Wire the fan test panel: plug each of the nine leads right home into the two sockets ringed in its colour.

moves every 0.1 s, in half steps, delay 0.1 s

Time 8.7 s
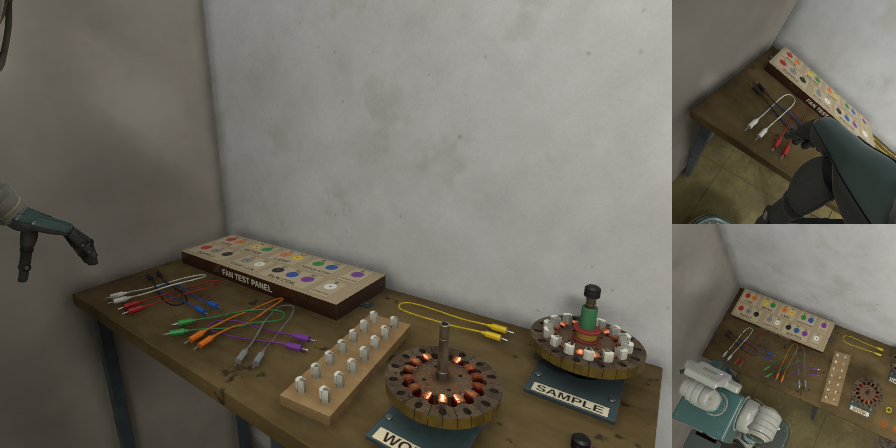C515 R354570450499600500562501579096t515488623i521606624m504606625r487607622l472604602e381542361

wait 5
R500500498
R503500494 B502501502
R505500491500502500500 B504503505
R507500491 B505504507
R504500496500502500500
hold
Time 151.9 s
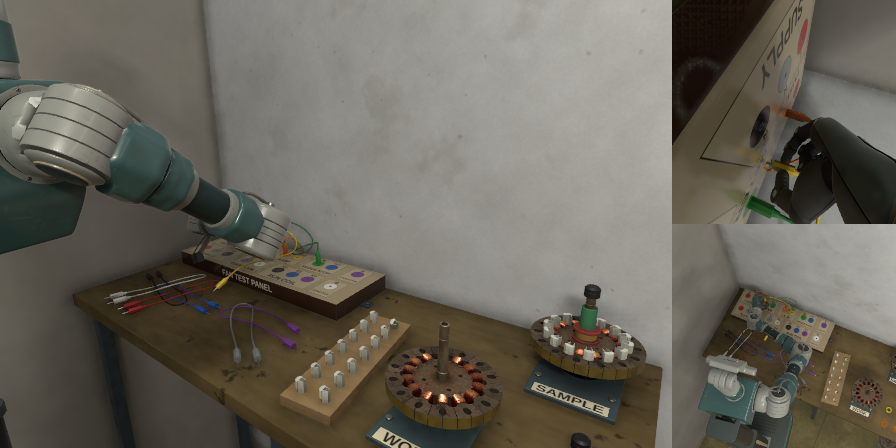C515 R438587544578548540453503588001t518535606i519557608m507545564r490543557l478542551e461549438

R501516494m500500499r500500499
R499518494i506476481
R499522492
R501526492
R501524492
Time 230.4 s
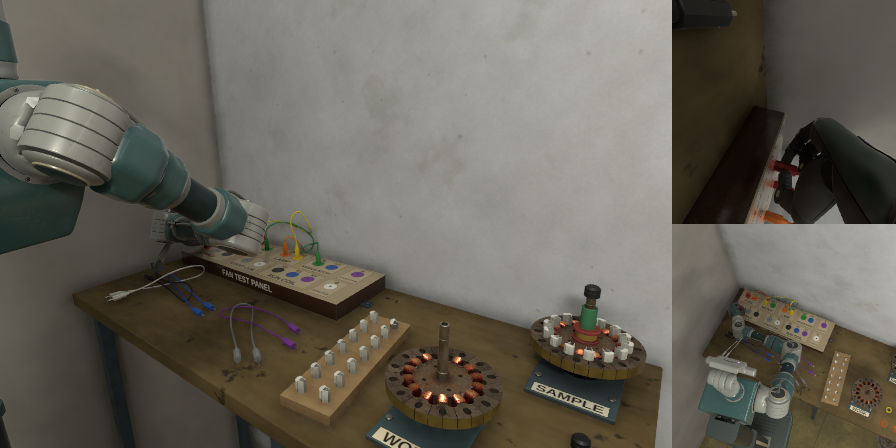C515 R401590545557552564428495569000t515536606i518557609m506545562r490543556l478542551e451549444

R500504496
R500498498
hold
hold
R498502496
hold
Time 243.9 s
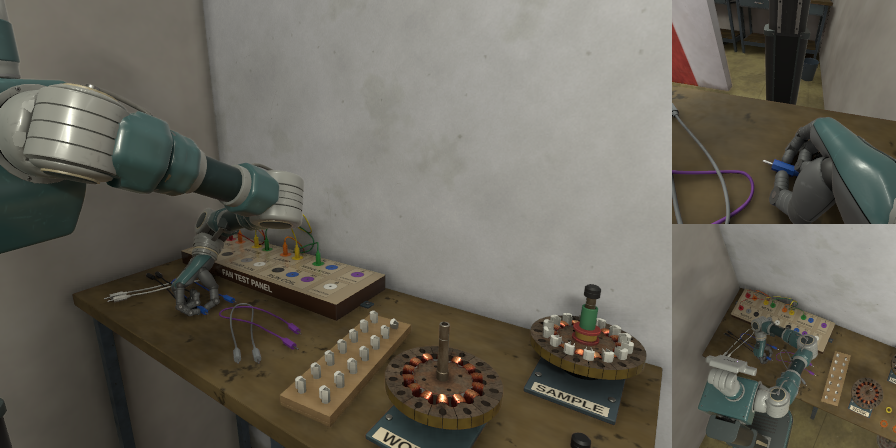C515 R421603460535586462426500432002t518534606i519557607m507543571r490540563l479539556e470535441

R498482498t500502499i500497499m500500497r500500497l500500498e506486505
R498478500r500501498l500501498
R498476500l500501499
R498474498
R498476498r500501501
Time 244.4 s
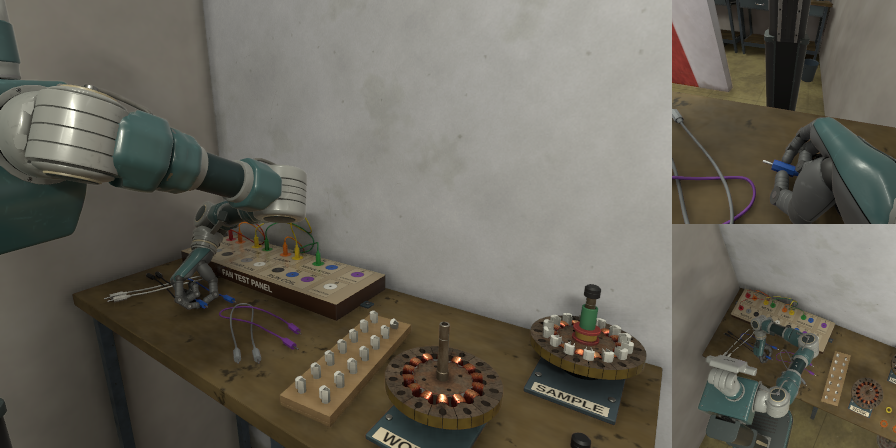C515 R421597460535586462426500432002t518534606i518557608m507543567r490541560l479540554e472532441

R498482500
R498492500
hold
hold
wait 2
R496500500
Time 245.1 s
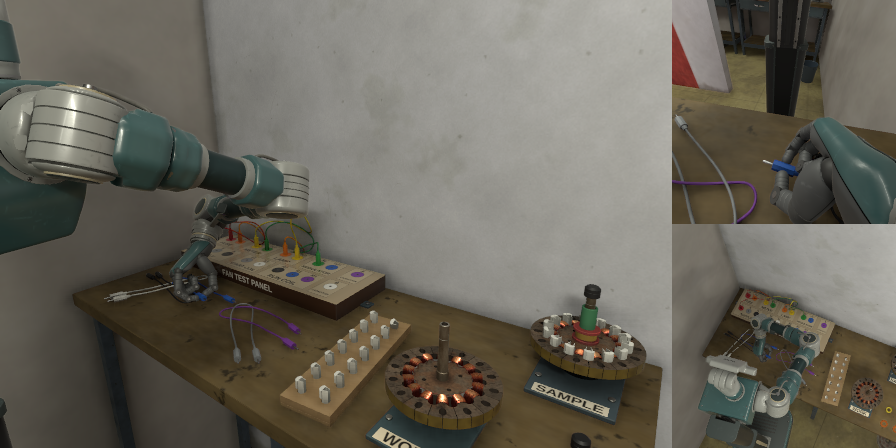C515 R422594460535586462426500432002t518534606i518557608m507543567r490542560l479540554e472531441

hold
hold
hold
R496482498t500504498i501495497r499500499
R496460500m500501498r499500498l500501499
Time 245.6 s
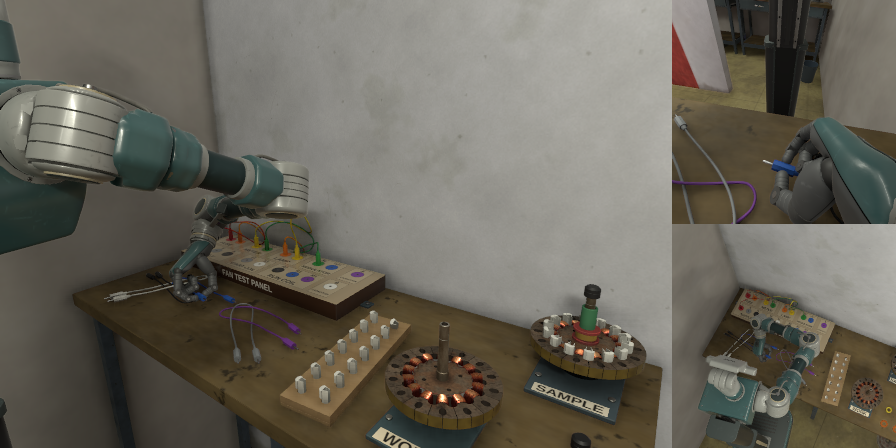C515 R421593460535586462426500432002t518534606i518557608m507543567r490542560l479540554e473531441

R498430502502500502500t500505498i501494497r500501497l500501498
R498410504505498507500m500500497e522454500
R495404506510496515500m500501497r500501498l500501498e527452495
R491408509516494522500r500501498e527460489
R490412513519494528500e528466485
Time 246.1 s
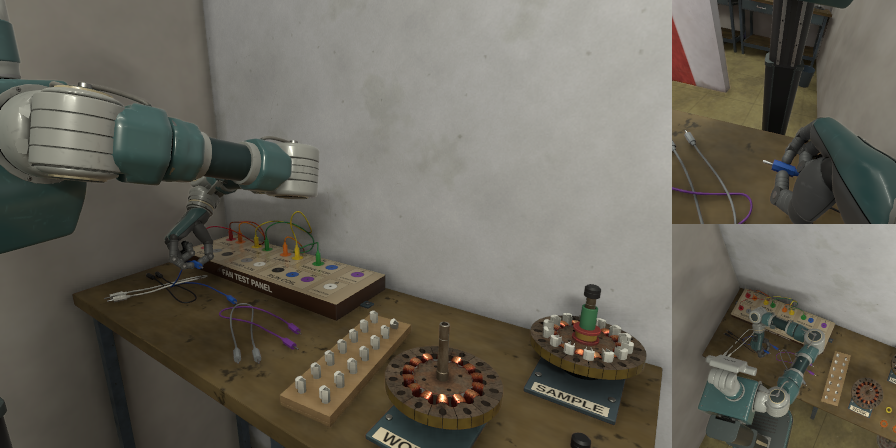C515 R420571462526592470429498430002t518534606i518557608m507545563r490543557l478542551e479520440

R490414515521494531500t500507497i501493497e526470483
R490414515521494531500t501508496i502492496e524472483
R490416513521494529500t501509496e522474482
R490418513521494529500t501510495i502491494e522476480
R492420513523496529500t501511495i501490494e520480480
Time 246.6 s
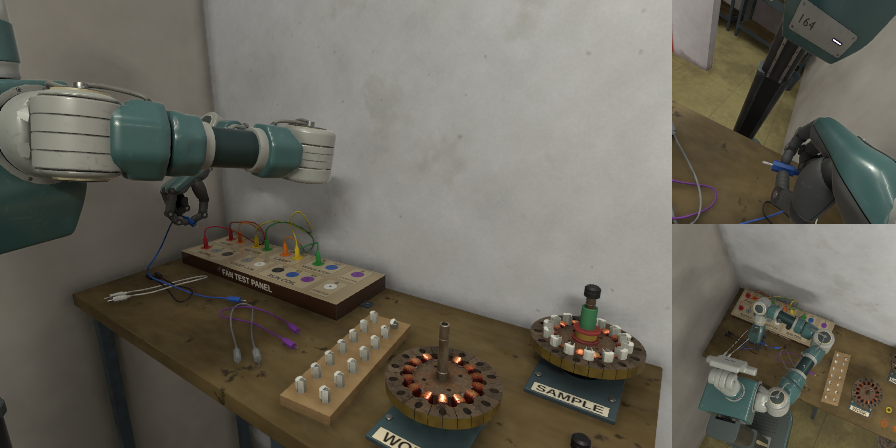C515 R417548467501600491434494425002t518534606i520557608m507545563r490543556l478542551e485512435

R492420513523496527500e520480480
R494422513525498527500t501509496i501491496e521482478
R492424513525498527500t501506497i501494497e516484482
R495422511527498525500t501505498i501495498
R495420509527498525500t501506497i501494496
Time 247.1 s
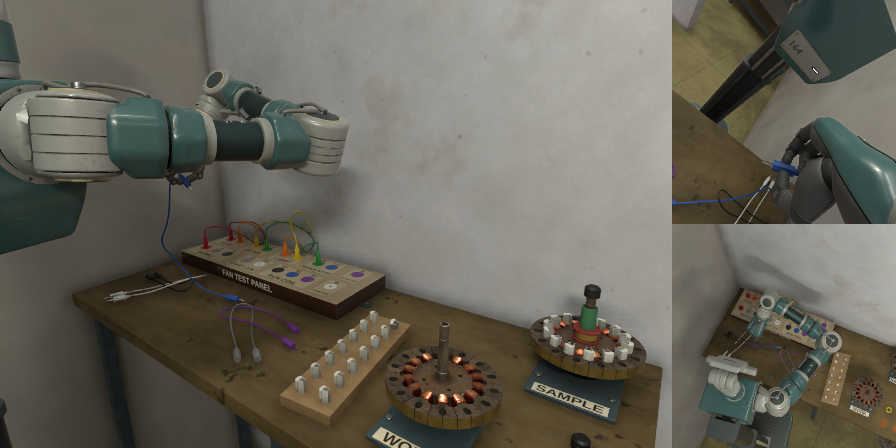C515 R416527471476596515437496422002t518534606i518557608m507545563r490543556l478542551e490507430

R497420508527498525500t501508497i501493496
R497416506527500525500t501509496i502491495e517484478
R498412504530500523500t501510495
R498408500530500523500t501511495i502490494
R496408500530498521500
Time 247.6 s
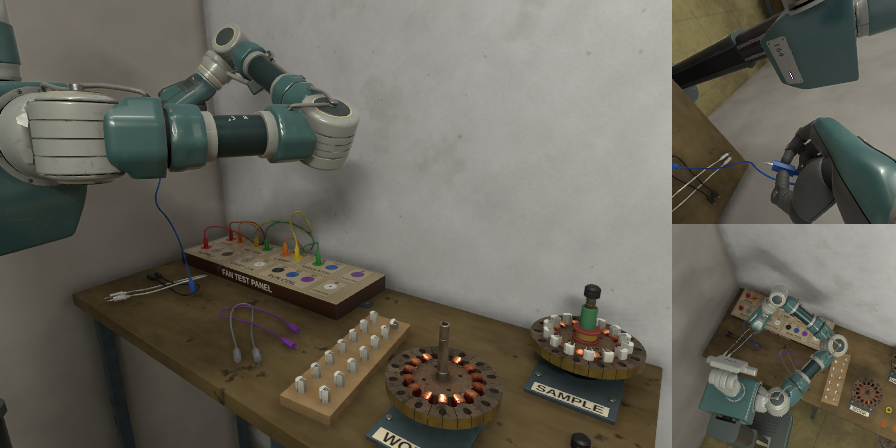C515 R415503473456581539438503422001t518535606i519557608m507545563r490543556l478542551e494503425

R498410500530498521500e510484485
R498414500528498521500
R505432492524498519500
R510456487521496514500
R514484479515494510500
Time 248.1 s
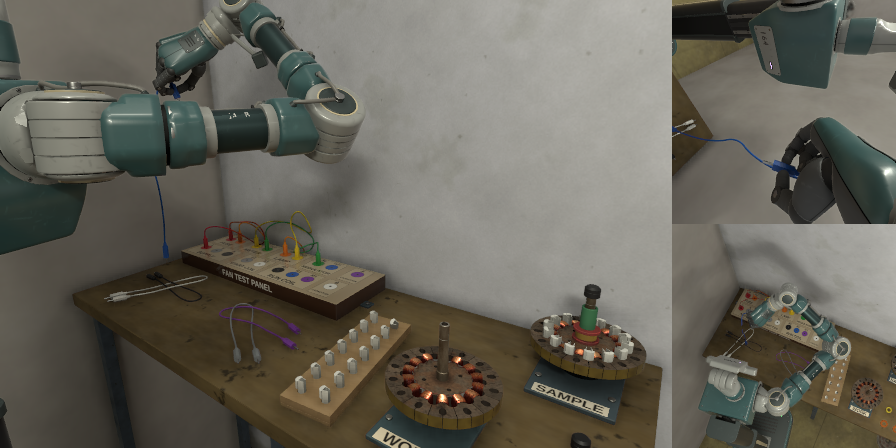C515 R416483472442561555438512422001t517535606i518557608m507545563r490543556l478542551e496501422

R517506476507494507500
R517518476504494504500t502509496i502491495
R517520476504494502500t501505498i501494497
R515518477504494502500t501504498i501495497e514518465
R512516481502496502500e512514469
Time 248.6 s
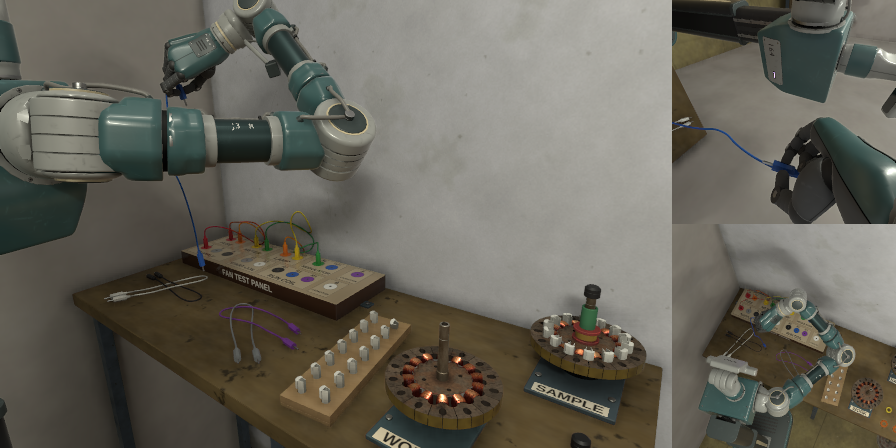C515 R422486466437555555442514420002t518534606i518557608m507545563r490543556l478542551e499507414

R505510489
R500504496
hold
hold
hold
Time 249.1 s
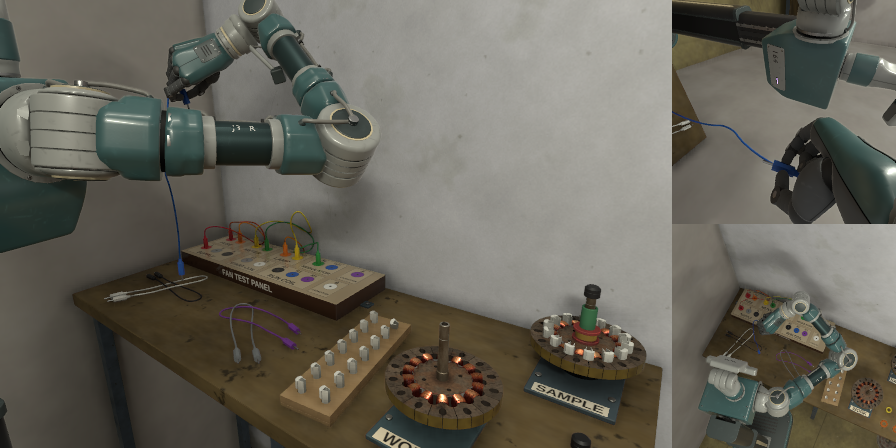C515 R423488465436554555442513419002t518534606i518557608m507545563r490543556l478542551e500508412

hold
R496498498
hold
hold
hold
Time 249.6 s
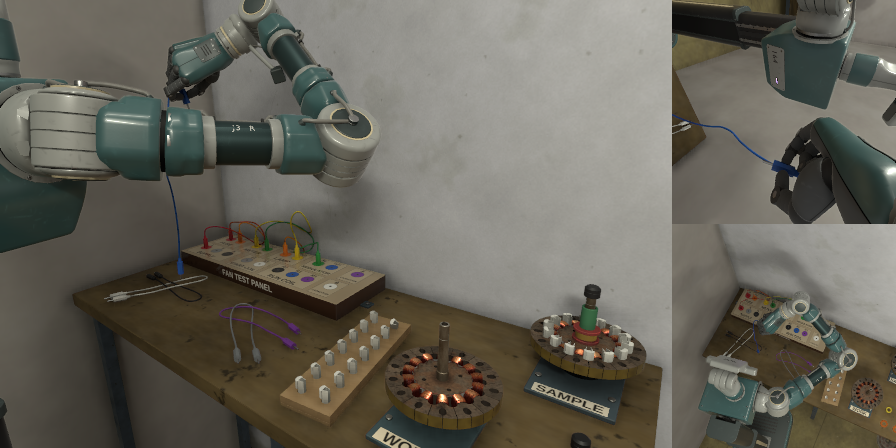C515 R423487465436554555442513419002t518534606i518557608m507545563r490543556l478542551e500508412

hold
hold
hold
hold
hold
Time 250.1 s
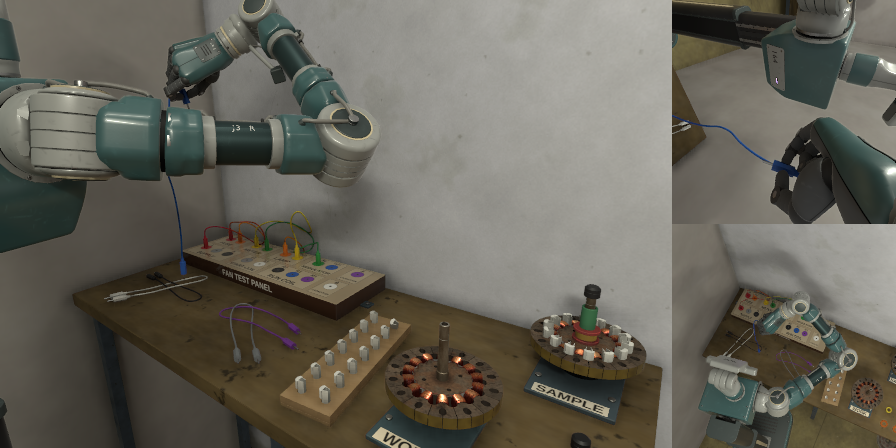C515 R423487465436554555442513419002t518534606i518557608m507545563r490543556l478542551e500508412

hold
hold
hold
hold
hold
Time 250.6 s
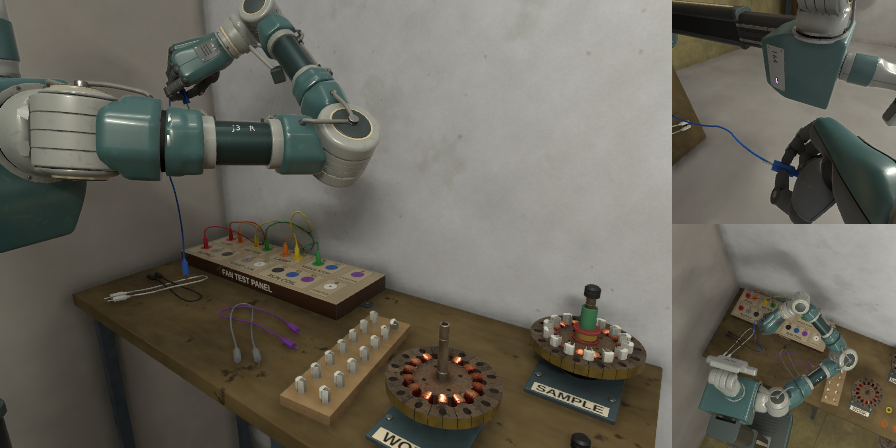C515 R423487465436554555442513419002t518534606i518557608m507545563r490543556l478542551e500508412

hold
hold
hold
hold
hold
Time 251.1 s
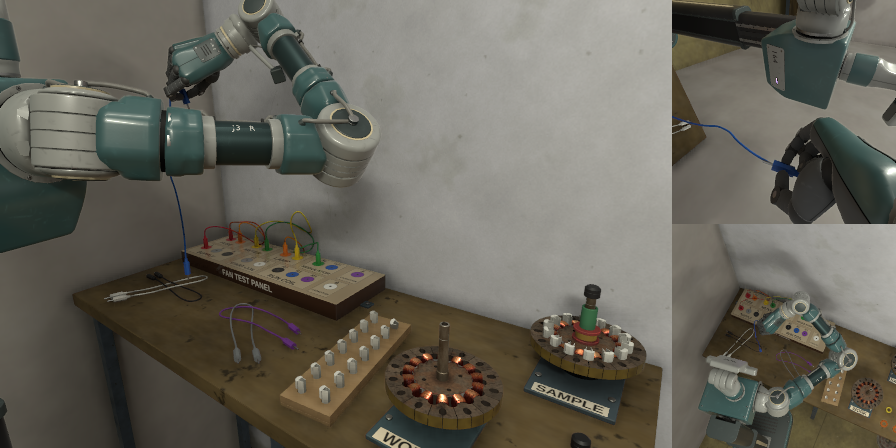C515 R423487465436554555442513419002t518534606i518557608m507545563r490543556l478542551e500508412

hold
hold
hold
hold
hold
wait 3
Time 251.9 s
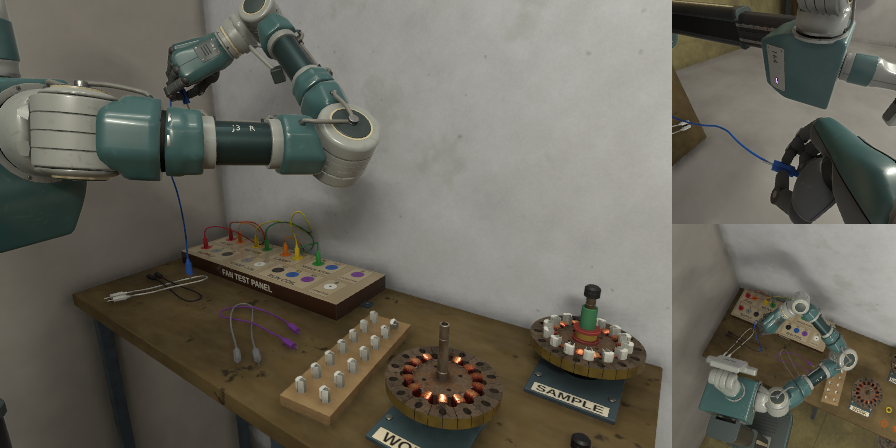C515 R423487465436554555442513419002t518534606i518557608m507545563r490543556l478542551e500508412

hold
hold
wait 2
R498516500500498502500
R500534502498498504500
R502546502496498504500
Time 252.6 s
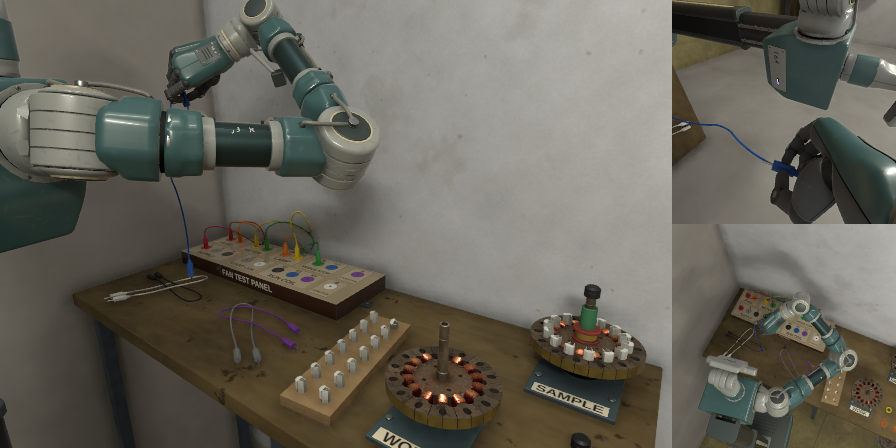C515 R423491465435554554443512419002t518534606i518557608m507545563r490543556l478542551e500511411

R504550500496498504500
R504554500495498506500
R504554500495498506500e503532474
R506554503496500504500e503528474
R511552505496502504500e501528474
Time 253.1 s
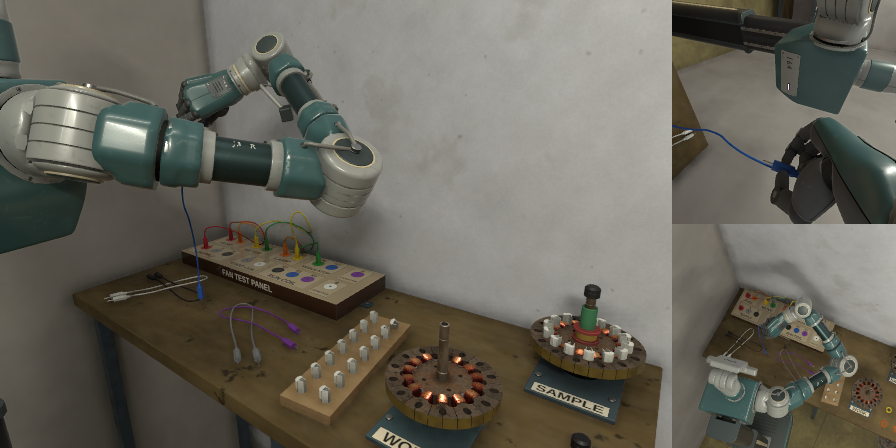C515 R425505466432553551443506418002t518534606i518557608m507545563r490543556l478542551e500520405

R529544511495510506500e504522460
R548534518497518506500
R562528519500526504500
R566528522502528504500t502506497
R568530524502530504500
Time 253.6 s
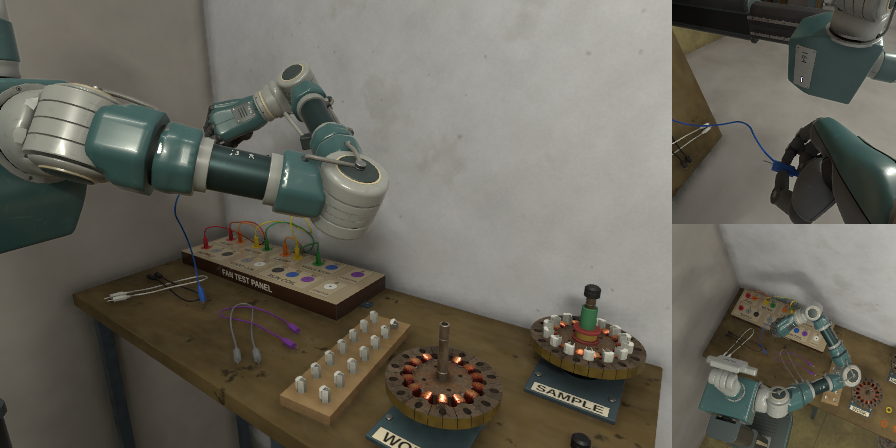C515 R439515471439550561430501429002t518534606i518557608m507545563r490543556l478542551e502524392

R567536528502530504500
R563548529500532504500e504504450
R559560529497532506500t500506498
R557568529497532506500t500505498i501495498
R557572533498532504500
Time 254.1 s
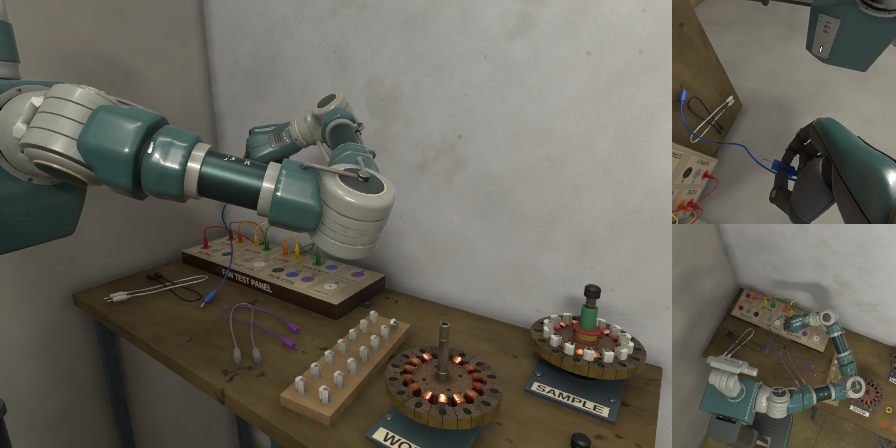C515 R458529479456548576412496452002t519534606i519557608m507545563r490543556l478542551e502527380

R558572537498534502500t500506497i501494497
R560572539500536500500t500507497i501493496e495512477
R562572541502538498500t501508496i502492495
R564570543502538496500t501509496i502491495
R561570545502538496500t501510495i502490494
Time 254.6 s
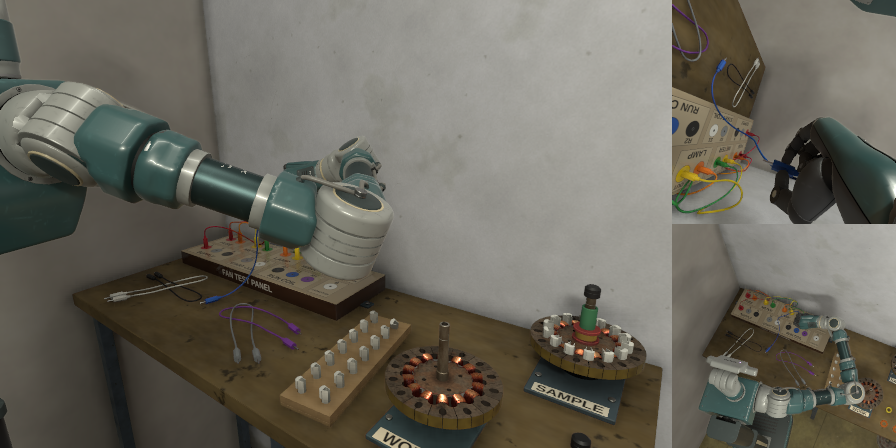C515 R476548491483548586402496483002t519534606i519557608m507545563r490543556l478542551e500532376

R561570545502538496500t501511495
R556570541502534496500e489524507
R547570533502530496500e489524509
R530570523502520498500e487528509
R515568512500512498500
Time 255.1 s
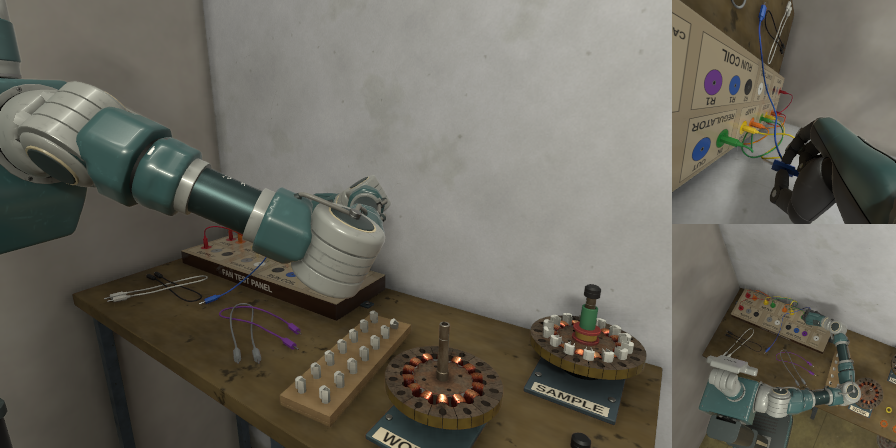C515 R492568501509547588401498511001t518535606i519556608m507545563r490543556l478542551e497539378

R504556504t501509496i502491495
R498544502t501505497i501494497
R496524500t501504498i501495498
hold
Rt500505498
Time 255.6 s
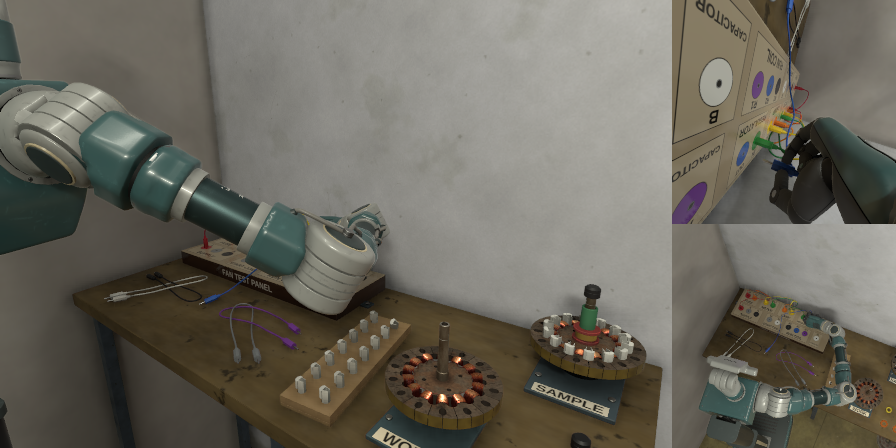C515 R493578501511547588401498513002t519534606i519557608m507545563r490543556l478542551e494543379

R498496500
R498500500
R498512500
R496524500500500498500
R496526502
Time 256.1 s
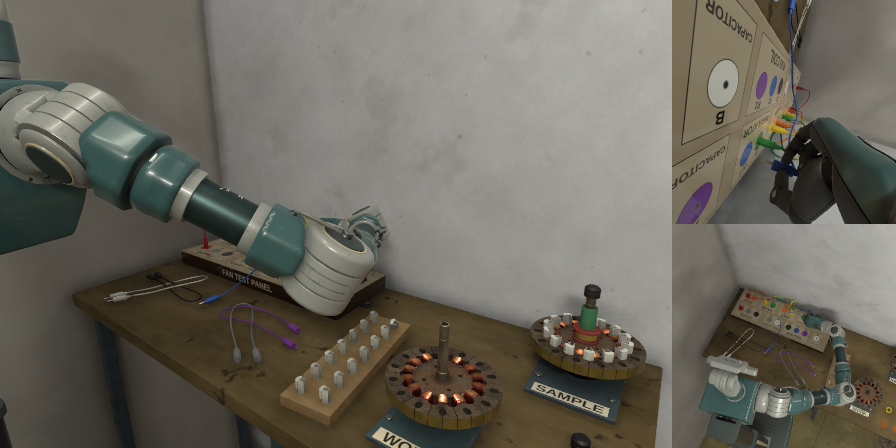C515 R493581502511547588401499513002t519534606i519557608m507545563r490543556l478542551e494545380

R496520500
R498516498
R496512498
R496510500498500500500
R498508498496500500500
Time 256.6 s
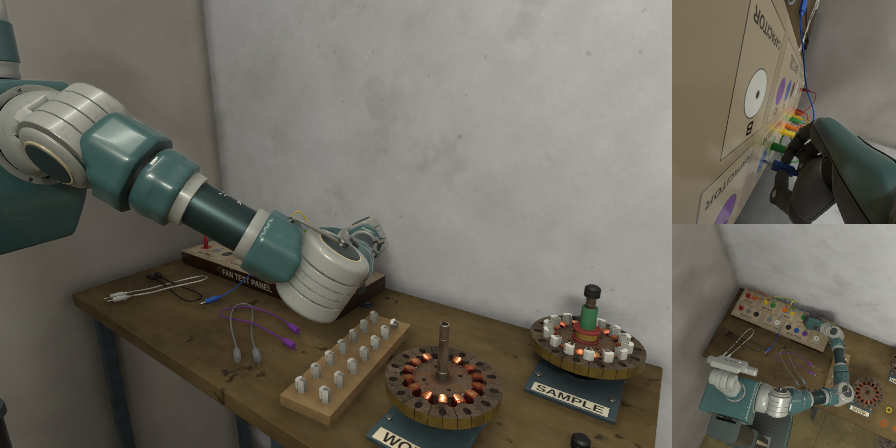C515 R493585502511547587401499513002t519534606i519557608m507545563r490543556l478542551e492547380

R498506498496500500500
Ri501494497
Rt501506498i501493496
Rt501507497i501492495
Rt501511495i502489493
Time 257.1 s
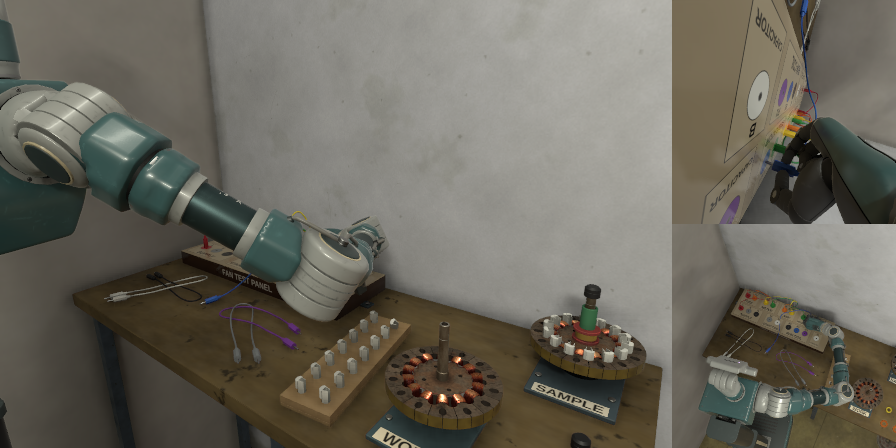C515 R493586501512549587401499513002t518534606i518557608m507545563r490543556l478542551e493547381

R498506498t503518490i504483489m500499501r500499501l501499501
R500510496t503524484i505478483
R501514494r499500500
R501518494t504524484i506477482m500501499l500501499
R502520496
